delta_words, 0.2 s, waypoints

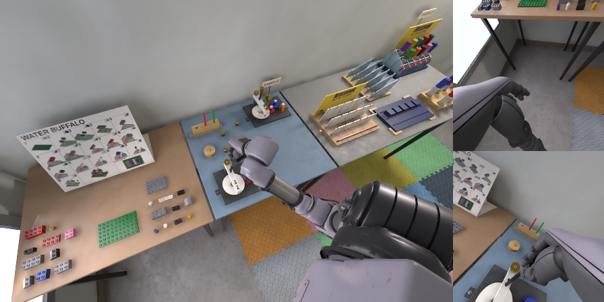R 25 651 345, -14 99 -7, -37 1 93, 1, tips 15 38 125, 21 53 126, 5 55 125, -12 41 60, -27 39 55. L -107 804 -346, 54 84 2, 78 -49 -38, 96, tips 15 12 123, 26 -105 124, 5 -106 125, -16 -106 122, -40 -102 103. Base. Head -53 60. Camera 855, 0 87 50, 100 0 0

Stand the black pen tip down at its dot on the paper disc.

R left 5 down 10 near 13 tipaway 7 tipright 4 close 1t501505499i500496499m500498499r500500500l500500500 L right 0 tipaway 0 B500500500
